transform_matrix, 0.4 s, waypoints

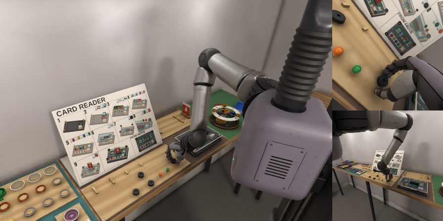R 340 -246 14, 0 0 -100, 87 -48 0, 31, tips 12 17 104, 20 62 106, 5 61 105, -8 34 56. Base. Camera 170 487 724, 25 -82 -52, -94 -32 6
matrix: 0.485 0.875 -0.002 0.340 0.875 -0.485 0.001 -0.246 0.000 -0.002 -1.000 0.014; gripper: 0.031; thumb: 0.012 0.017 0.104; index: 0.020 0.062 0.106; middle: 0.005 0.061 0.105; ring: -0.008 0.034 0.056
base: 0.000 0.000 0.000

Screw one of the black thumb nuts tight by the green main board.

gripper: 0.021; thumb: 0.012 0.021 0.104; index: 0.020 0.056 0.106; middle: 0.005 0.056 0.105
